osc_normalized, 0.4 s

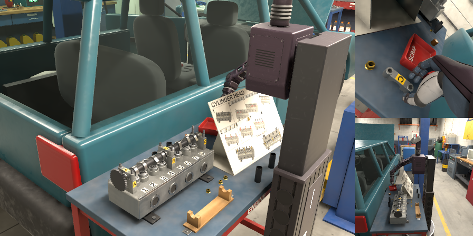R 423 -318 827, 0 0 -100, -8 100 0, 30, tips 12 18 105, 20 61 105, 5 61 105, -8 34 56, -18 33 50. Base. Camera -438 1101 1559, 58 -70 -41, -77 -64 2

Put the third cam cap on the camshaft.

[-0.003, -0.001, -0.027, 0.000, 0.000, 0.000, 0.26, 0.000, 0.000, 0.000, 0.000, 0.000, 0.000, 0.000, 0.000, 0.000, 0.000, 0.000, 0.000, 0.000, 0.000, 0.000, 0.000, 0.000, 0.000]
